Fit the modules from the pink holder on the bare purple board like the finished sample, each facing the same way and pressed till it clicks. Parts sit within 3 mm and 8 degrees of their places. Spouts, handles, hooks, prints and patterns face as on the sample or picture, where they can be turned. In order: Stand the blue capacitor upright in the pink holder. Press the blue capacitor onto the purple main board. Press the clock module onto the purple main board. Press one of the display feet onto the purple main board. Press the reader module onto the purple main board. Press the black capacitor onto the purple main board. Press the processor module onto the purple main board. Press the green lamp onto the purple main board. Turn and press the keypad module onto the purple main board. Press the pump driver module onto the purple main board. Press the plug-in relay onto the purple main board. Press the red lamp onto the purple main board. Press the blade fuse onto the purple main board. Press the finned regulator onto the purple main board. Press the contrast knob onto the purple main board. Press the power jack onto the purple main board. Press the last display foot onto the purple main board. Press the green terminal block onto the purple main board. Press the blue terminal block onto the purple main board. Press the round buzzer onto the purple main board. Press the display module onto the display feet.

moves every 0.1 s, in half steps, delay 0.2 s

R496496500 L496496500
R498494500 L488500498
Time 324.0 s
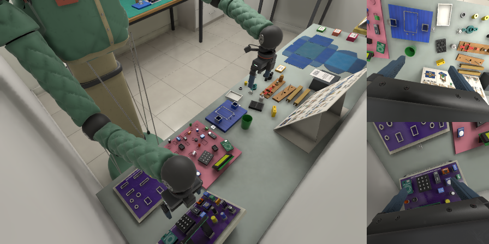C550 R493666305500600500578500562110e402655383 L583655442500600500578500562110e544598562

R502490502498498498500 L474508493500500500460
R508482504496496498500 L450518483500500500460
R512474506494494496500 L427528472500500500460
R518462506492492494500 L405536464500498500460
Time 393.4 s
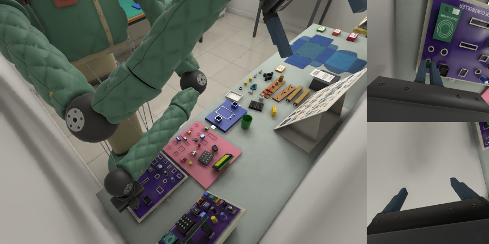C550 R551537322527557423467581548110e442581331 L442703317500600500572500569011e504637427

L498512502
L498516502
L500522504
L500528504
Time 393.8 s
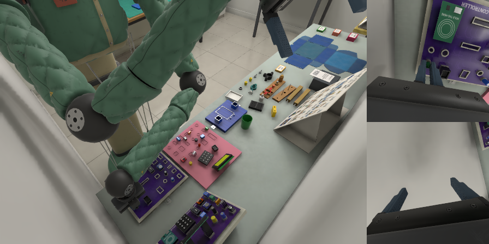C550 R551537322527557423467581548110e443581331 L442705317500600500572500569011e503637427

L500532504
hold
L500526504
L500516504
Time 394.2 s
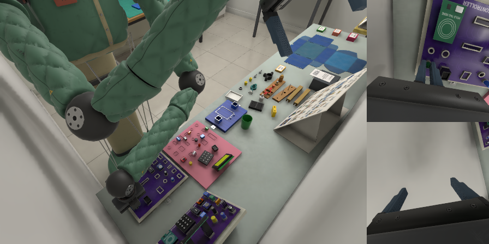C550 R551537323527557422467581548110e442581331 L442706317500600499572501569011e502638427

L500508502
L500502502
L498498500
L498496500
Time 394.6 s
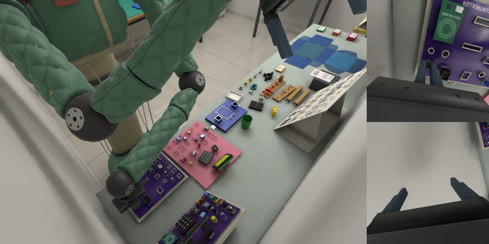C550 R551538322527557423467581548110e442582331 L442706317500600500572500569011e503638427

hold
hold
hold
L498498500500500500510
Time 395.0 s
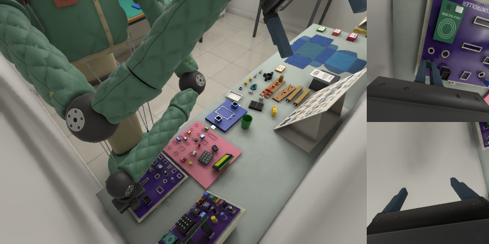C550 R551537322527557423467581548110e443581331 L442706317500600500572500569011e502638427

L498498500500500500509
hold
hold
hold
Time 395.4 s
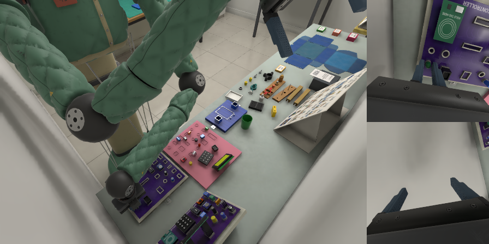C550 R551537322527557423467581548110e443581331 L442706317500600500572500569020e502638427

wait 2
L500480504e506490490
L506462508e518486494
L533454525
L563460548500498500540
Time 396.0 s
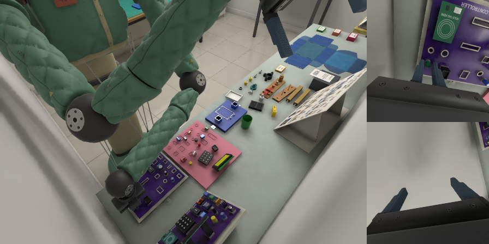C550 R551537322527557423467581548110e443581331 L443702317500600500572500569020e505636427

L592474570500494500540
L604488581500492500540e578492582
L612496585502492500538e578486588
L612496583502492500500e574484590
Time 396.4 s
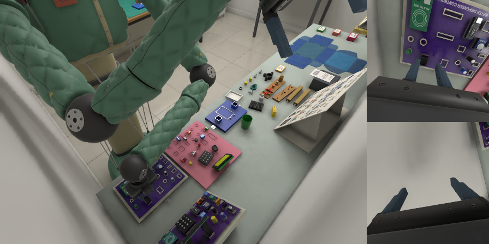C550 R551537322527557423467581548110e443581331 L460697330500600500570500572059e519636442

L612500585500490500500e568482594
L610498583500490498500e564478596
L608496581500492498500e558474593
L610500585502492500500e556472595
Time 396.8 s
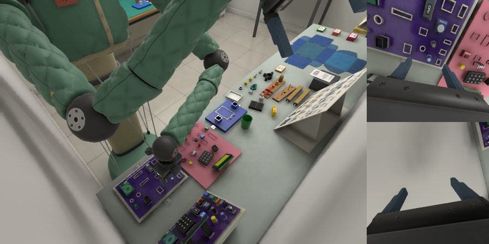C550 R551537322527557422467581548110e442581331 L484697348500600499565501576077e534632463

L606500579502490500500e548470587
L600500574500492500500e542468579
L582506562500494500500
L561516548
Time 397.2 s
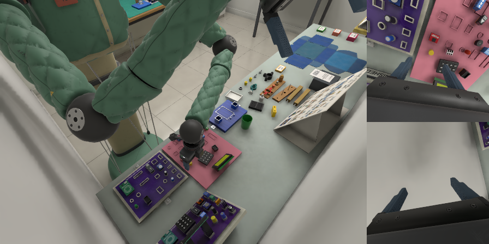C550 R551537322527557423467581548110e442581331 L507697364500600500560500580077e546625483

L539522531
L516522514
L504514506
hold
